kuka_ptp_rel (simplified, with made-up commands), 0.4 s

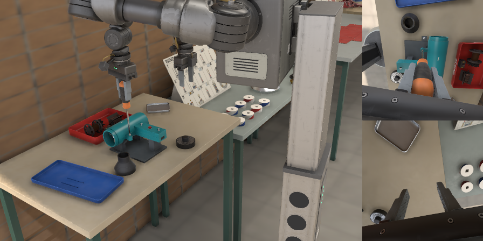R joints 89 44 -114 107 -66 -7 -18, 470 -321 151, 0 0 -100, -19 -98 0, 56. L joints 100 11 -112 97 -69 8 64, 511 94 242, -1 1 -100, 93 -37 -1, 29. Torso joints 885. Base. Camera -276 1201 791, 41 -80 -44, -90 -44 -4

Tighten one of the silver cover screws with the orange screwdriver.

R: PTP_REL {A1 0.08, A2 -0.05, A3 0.03, A4 -0.06, A5 -0.08, A6 0.12, A7 0.01}
L: PTP_REL {A1 -0.05, A2 -0.32, A3 -1.34, A4 -0.16, A5 1.38, A6 0.03, A7 24.03}
L: GRIP(0.2)
SET_torso({t1 -0.8})
